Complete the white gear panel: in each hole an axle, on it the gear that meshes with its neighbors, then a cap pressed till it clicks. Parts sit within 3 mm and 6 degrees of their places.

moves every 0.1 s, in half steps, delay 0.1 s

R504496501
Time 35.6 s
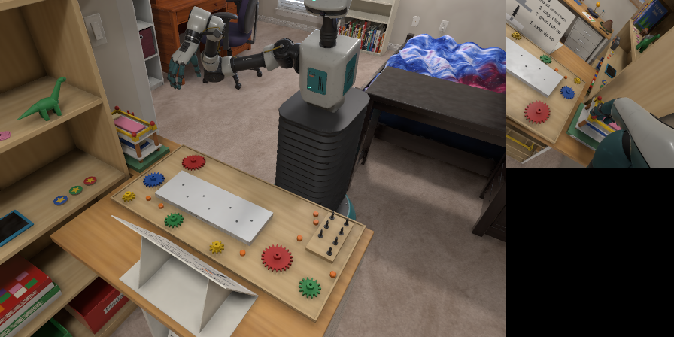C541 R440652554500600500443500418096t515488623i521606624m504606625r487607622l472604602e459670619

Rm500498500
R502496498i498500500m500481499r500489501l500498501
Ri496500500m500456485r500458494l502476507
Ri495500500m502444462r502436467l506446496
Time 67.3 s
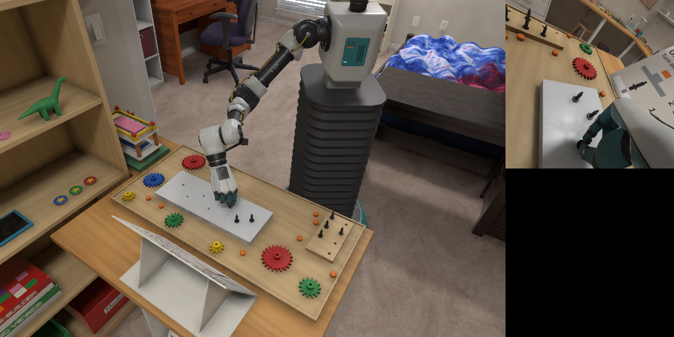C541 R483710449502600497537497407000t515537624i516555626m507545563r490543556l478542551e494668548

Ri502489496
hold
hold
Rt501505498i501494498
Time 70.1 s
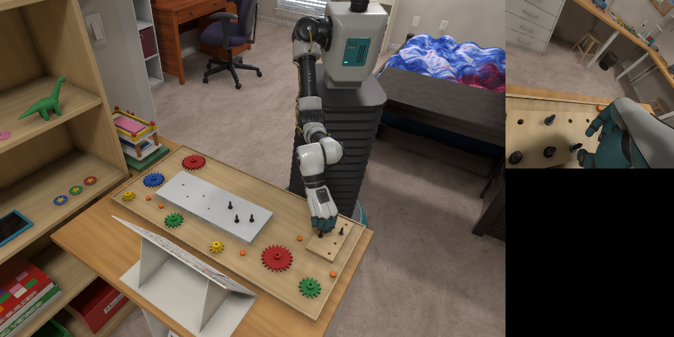C541 R555705421500600500537500407010t515529624i515565625m506543574r490540566l478540559e555675518

hold
hold
R502516502t500504500i501495500
R500534502
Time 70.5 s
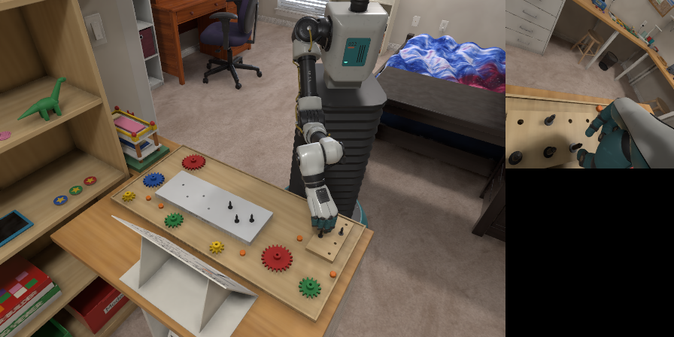C541 R555706421500600500537500407009t515530624i515564626m506543574r490540566l478540559e555675519

R500538502i501494500
R500524500t500503500i500495500
R502510502t500503500i500495500
R504502503i501494500
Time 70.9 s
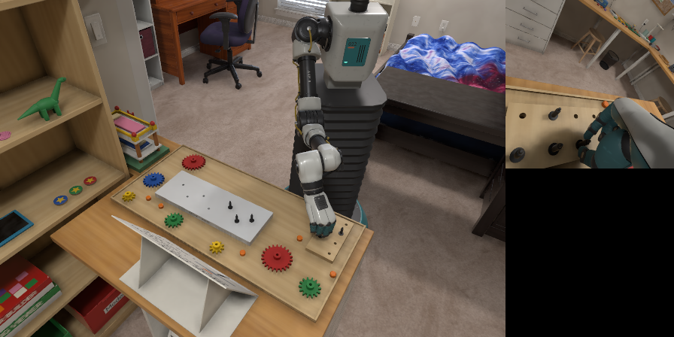C541 R555712421500600500537500407001t515534624i516557626m506543574r490540566l478540559e555676520

Rt500503501i501494500
R502492502t500504500i500499499
R500476502t500503499i500495498r500500499
R498458502t500507497i501491496m500500497r500500497l501500498
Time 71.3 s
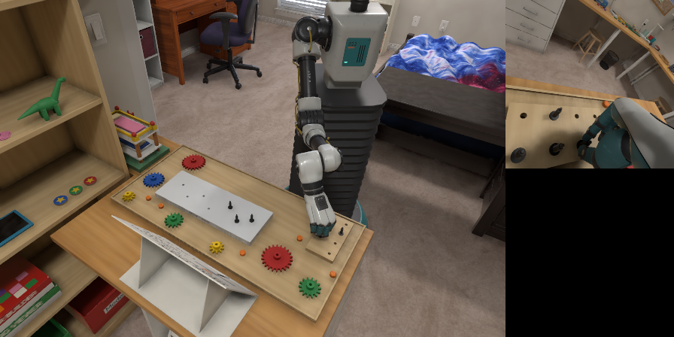C541 R555711421500600500537500407000t515536625i516556626m506543574r490540566l478540559e555676520

R485438506t501510496i502487495
R466428512m500500497r500500497l501501497
R437434520t502511496i502489496m500500497r500500497
R412450526m500500497r500500497l500500498
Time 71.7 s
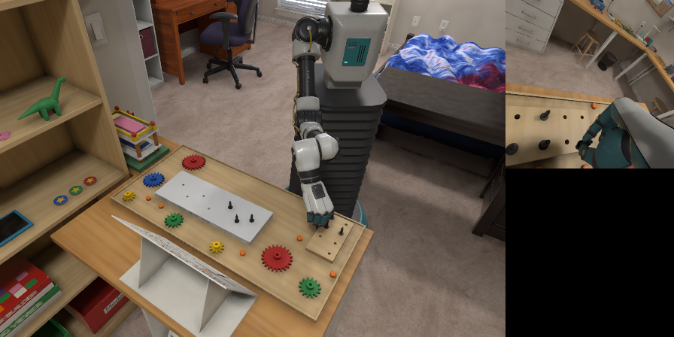C541 R549699423500600499537500407000t515536624i516554625m506543571r490540562l479540556e550675518

R395470532500500498500m500500497r500500497l500500498
R390482533498500498500
R392492534t501510497m500500497r500500497l500501498
R392494534
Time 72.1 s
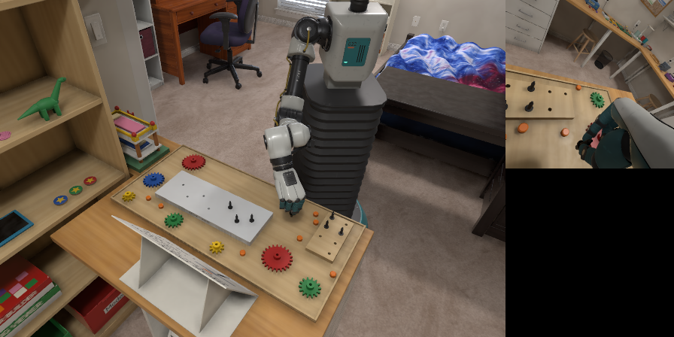C541 R529695428500600499537499407000t515536624i516554625m506544568r490540560l479540554e535676522

R392496534498500500500
R390494533m500500497r500501498l500501498
R391496532
R391496532498500500500
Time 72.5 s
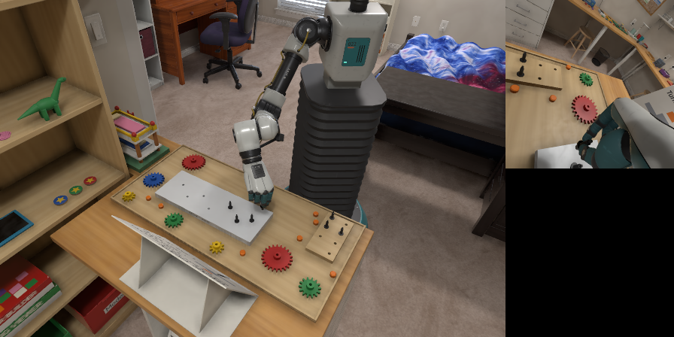C541 R507695435500600498537498407000t515536624i516554625m506544565r490541557l478542552e515674530

R390498533m500501499r499501499l500500499
R392498534
R390502533498500500500
R395508532t502511497r500502500
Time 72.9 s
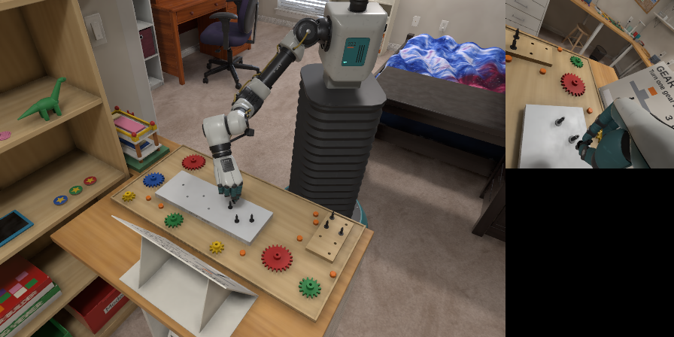C541 R482695443501600497538497407000t515536624i517554625m506545563r490542556l478542551e494664540

R407518528
R424524522
R455532516
R481532509
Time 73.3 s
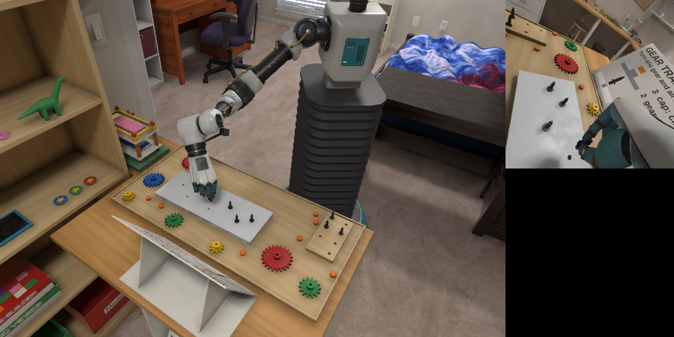C541 R466700447501600496538496407000t515536624i516554625m506545563r490543556l478542551e489659542

R497522506
hold
hold
hold
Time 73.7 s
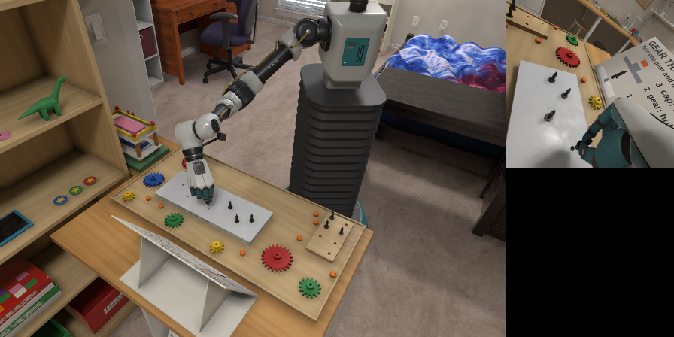C541 R465704448501600496538496407000t515536624i516554625m506545563r490543556l478542551e490660542

R504504503
R504512501
R504516501
R502510502
R502508502
